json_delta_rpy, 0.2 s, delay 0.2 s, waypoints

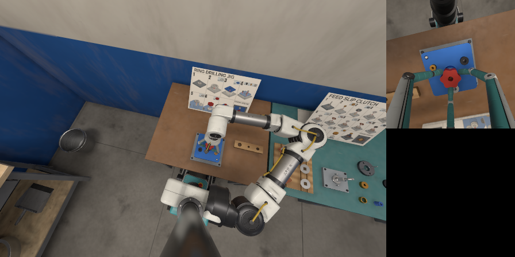R 320 -15 110, 0 0 -100, 63 78 0, 46, tips 0 -29 200, 26 15 200, -26 15 200. Base. Camera 85 11 955, 34 11 -93, 30 -95 0

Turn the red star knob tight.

{"arm": {"position": {"x": -0.3, "y": 0.4, "z": 0.7}, "rotation": {"roll": -0.1, "pitch": -0.1, "yaw": 0.1}, "grip": 0.16, "thumb": {"thumb_x": 0.0, "thumb_y": 16.1, "thumb_z": -4.5}, "index": {"index_x": -18.8, "index_y": -11.9, "index_z": -6.5}, "middle": {"middle_x": 20.5, "middle_y": -12.1, "middle_z": -6.4}}, "base": {"forward": 0.3, "left": -0.4, "turn_left": 0.0}}
